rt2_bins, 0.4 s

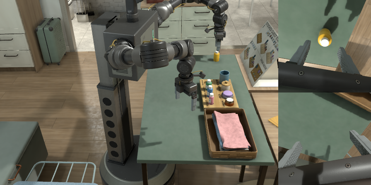R 411 -259 193, 0 0 -100, 80 -60 0, 110. L 433 550 107, 0 0 -100, -29 96 0, 63. Base. Camera 696 -1444 1081, -34 76 -56, 93 37 -6

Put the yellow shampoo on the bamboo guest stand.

0 128 128 128 128 128 128 1 127 128 115 128 128 128 110 128 128 128
